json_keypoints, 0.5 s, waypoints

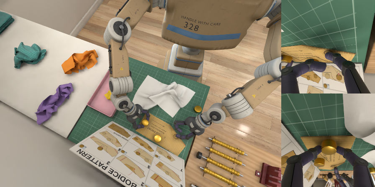R 588 -194 803, 17 44 -88, -93 36 0, 28, tips 0 -21 146, 0 24 146. L 609 -14 799, 44 -44 -79, 55 82 -15, 0, tips 0 1 146, 0 -12 108. Base. Camera 674 -141 1522, -32 -15 -94, -24 97 -7
{"right": {"points": [567.6, -246.1, 909.1, 610.4, -202.5, 803.0, 565.5, -185.0, 803.1], "thumb": [0.0, -20.9, 145.6], "index": [0.0, 23.8, 146.1]}, "left": {"points": [556.6, 38.7, 893.7, 614.7, -5.4, 798.0, 603.7, -21.9, 800.9], "thumb": [0.0, 0.9, 146.4], "index": [0.0, -11.5, 108.2]}, "base": [0.0, 0.0, 0.000]}

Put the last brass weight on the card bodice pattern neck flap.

{"right": {"points": [567.9, -246.1, 909.4, 603.5, -199.7, 803.4, 572.6, -187.7, 803.4], "thumb": [0.0, 0.5, 136.7], "index": [0.0, -7.4, 132.4]}, "left": {"points": [527.6, 65.7, 944.3, 585.8, 21.8, 848.5, 574.8, 5.3, 851.4], "thumb": [0.0, 0.8, 146.7], "index": [0.0, -12.1, 108.8]}}
